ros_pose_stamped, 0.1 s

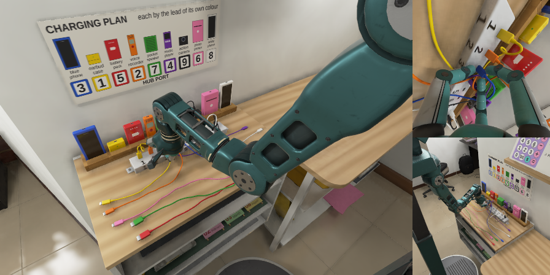R 551 102 56, 67 0 -74, 74 0 67, 23, tips 0 -22 153, 16 10 152, -16 9 152. Base. Camera 10 283 592, 61 -42 -67, -55 -83 1
pose: {position: {x: 0.5510, y: 0.1021, z: 0.0558}, orientation: {x: 0.658, y: 0.661, z: 0.255, w: 0.254}}
gripper: {position: 0.0232}
thumb: {thumb_x: 0.0000, thumb_y: -0.0218, thumb_z: 0.1532}
index: {index_x: 0.0165, index_y: 0.0095, index_z: 0.1525}
middle: {middle_x: -0.0164, middle_y: 0.0095, middle_z: 0.1524}
base: {forward: 0.0000, left: 0.0000, turn_left: 0.000}

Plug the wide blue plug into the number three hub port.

pose: {position: {x: 0.5299, y: 0.1020, z: 0.0778}, orientation: {x: 0.657, y: 0.659, z: 0.259, w: 0.259}}
gripper: {position: 0.0285}
thumb: {thumb_x: 0.0000, thumb_y: -0.0272, thumb_z: 0.1556}
index: {index_x: 0.0176, index_y: 0.0100, index_z: 0.1538}
middle: {middle_x: -0.0173, middle_y: 0.0098, middle_z: 0.1525}
